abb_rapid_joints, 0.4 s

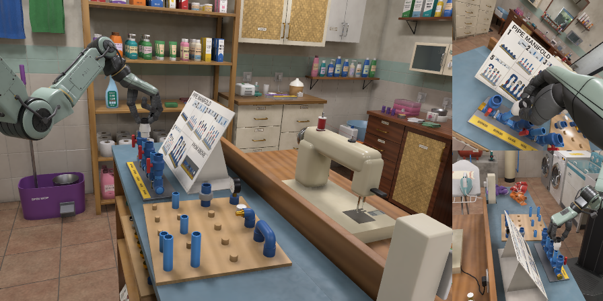R joints -12 31 91 -29 -93 40, 738 49 203, 4 -3 -100, 79 -61 4, 20, tips 19 34 149, 31 73 150, 8 72 149, -14 52 68. Torso joints 754. Camera -170 -747 500, 84 44 -32, 48 -88 6
MoveAbsJ [-11.9,31.1,90.7,-28.9,-93.1,40.3], vmax, fine, tool0;
g_MoveTo 19.5;
Set_thumb [19.1,33.5,148.5];
Set_index [31.2,72.6,149.8];
Set_middle [8.1,71.7,149.2];
Set_ring [-14.2,51.9,67.6];
Set_torso [753.7];

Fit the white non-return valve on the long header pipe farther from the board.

MoveAbsJ [-11.2,30.4,89.5,-27.0,-91.9,41.1], vmax, fine, tool0;
g_MoveTo 4.6;
Set_thumb [22.5,52.5,143.5];
Set_index [29.2,60.6,145.8];
Set_middle [7.8,65.0,146.4];
Set_ring [-14.3,52.0,67.6];
